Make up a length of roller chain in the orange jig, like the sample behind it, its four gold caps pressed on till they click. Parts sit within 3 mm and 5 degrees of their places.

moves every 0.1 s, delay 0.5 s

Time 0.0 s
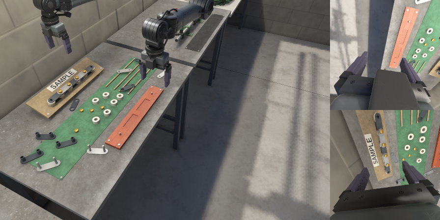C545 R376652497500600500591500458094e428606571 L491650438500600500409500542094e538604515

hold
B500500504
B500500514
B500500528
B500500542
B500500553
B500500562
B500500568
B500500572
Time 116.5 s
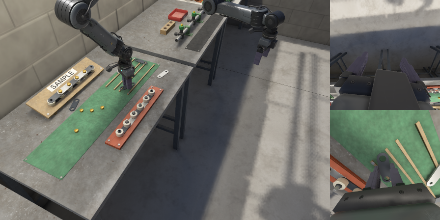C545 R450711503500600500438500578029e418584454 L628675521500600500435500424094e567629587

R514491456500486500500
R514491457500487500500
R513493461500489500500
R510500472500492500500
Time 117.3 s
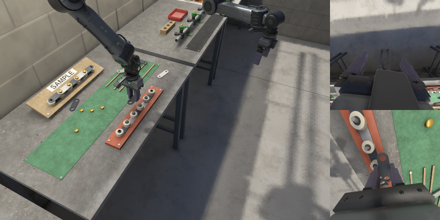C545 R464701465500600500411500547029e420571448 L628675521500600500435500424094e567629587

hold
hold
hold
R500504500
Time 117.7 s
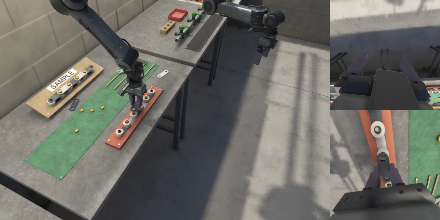C545 R466704459500600500409500542029e422573447 L628675521500600500435500424094e567629587

R500509500
R500511500
R500511499
R500508499
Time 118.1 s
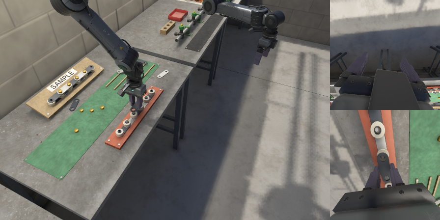C545 R466704459500600499409500542029e422573447 L628675521500600500435500424094e567629587

R500505500e505503498
R500503500
hold
hold
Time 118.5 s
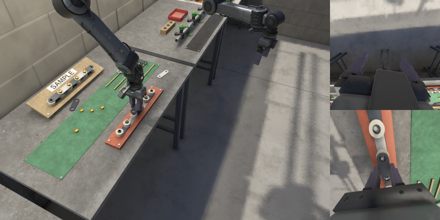C545 R466709459500600500409500542029e423577447 L628675521500600500435500424094e567629587

R500501500500500500510
hold
hold
hold
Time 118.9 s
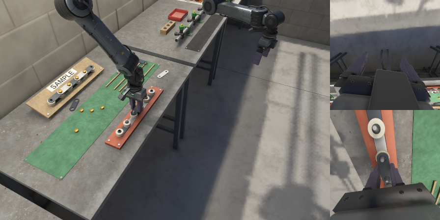C545 R466710459500600500409500542029e425577447 L628675521500600500435500424094e567629587

R500500500
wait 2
R500491500
R500483503
R499481515500497500500
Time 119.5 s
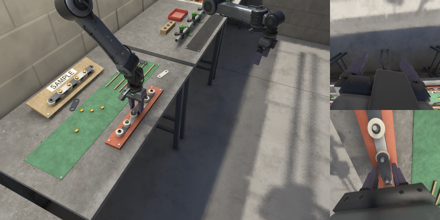C545 R466710459500600500409500542039e425578447 L628675521500600500435500424094e567629587

R499485530500494500500
R499493540500489501500
R500499544500485500500
R501502544500483500500
R500502543500483500500
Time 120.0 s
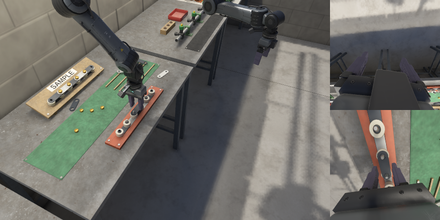C545 R466704461500600499408500540039e422574447 L628675520500600500435500424094e567629587

R500502543500483500500
R499503543500483500500
R499503543501483500500
R499502542500483500500
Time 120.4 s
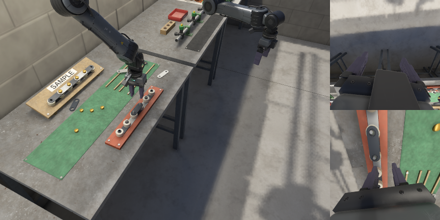C545 R465703480499600499402499520039e422577448 L628675521500600500435500424094e567629587

R500502543500483500500e511524507
R500502543500483500500
R501502542500482500500
R499502543500482500500
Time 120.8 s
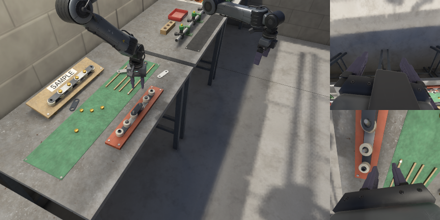C545 R465704499499600500400499494039e424585451 L628675521500600500435500424094e567629587

R499502543500483500500
R500502542500483500500
R500502542500483500500
R500503543500483500500
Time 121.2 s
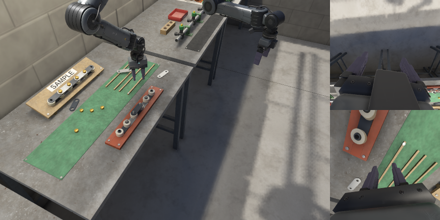C545 R464705518499600499405499467039e429596455 L628675521500600500435500424094e567629587

R500503543500483500500
R500502542500483500500
R499502543500482500500
R499502543500483500500
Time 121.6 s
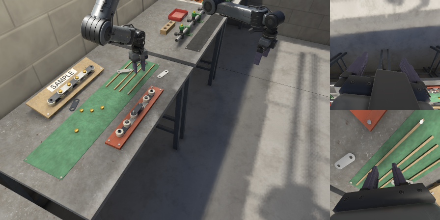C545 R463706537500600499417499444039e439610462 L628675521500600500435500424094e567629587

R500502544500486500500
R499504542500490501500
R499507529501494501500
R499509514
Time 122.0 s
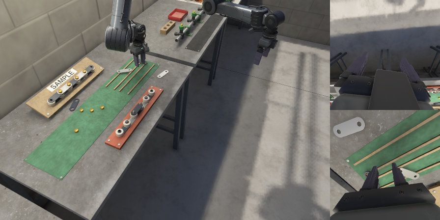C545 R463707559500600499438499421039e456623473 L628675521500600500435500424094e567629587

R500507504500499500500
hold
hold
hold
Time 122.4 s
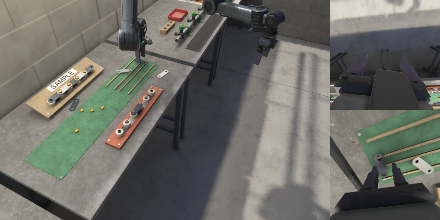C545 R462709574500600499449499414039e460630488 L628675521500600500435500424094e567629587

hold
hold
R500503499
R500507499
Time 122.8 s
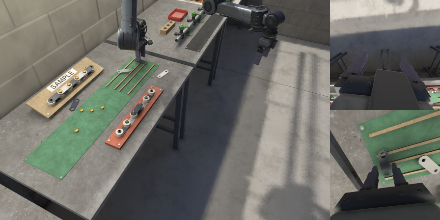C545 R462711574500600499450499413039e459631489 L628675521500600500435500424094e567629587

R500510500
R500511500
R500510500
R500507500
R500503500
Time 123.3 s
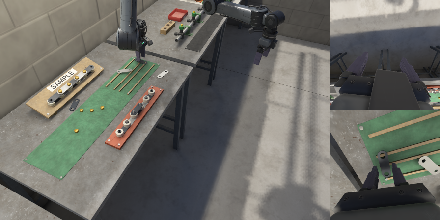C545 R462713574500600499450499414039e459631489 L628675521500600500435500424094e567629587

hold
hold
R500500500500500500461
hold
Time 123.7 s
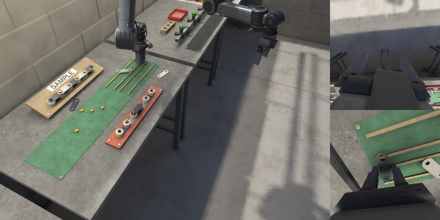C545 R462716574500600499450499414039e457631491 L628675521500600500435500424094e567629587

hold
hold
hold
hold
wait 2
